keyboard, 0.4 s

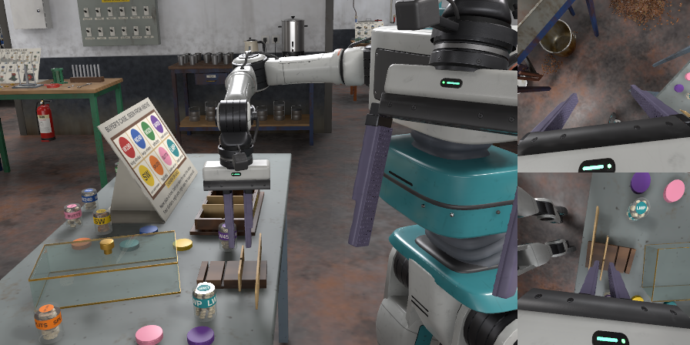R -52 454 941, 0 100 1, -100 0 1, 22. L 145 218 411, -21 95 -21, -71 0 70, 128. Base. Camera 539, -1 31 95, 100 3 0

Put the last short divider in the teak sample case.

R> f13 s5 e1 l1
